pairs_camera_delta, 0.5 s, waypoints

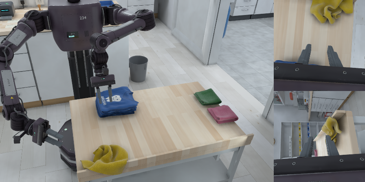R -330 212 1081, 91 37 -17, -25 83 50, 30. L -151 45 1226, 12 98 13, -96 15 -24, 40. Base. Camera 1713, 2 -82 -56

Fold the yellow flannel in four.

R: position x=-1 y=+70 z=+49 rotation rx=+0.0 ry=+0.1 rz=+0.0 | L: position x=+0 y=+1 z=+1 | base forward=+0 left=+0 turn_left=+0.0
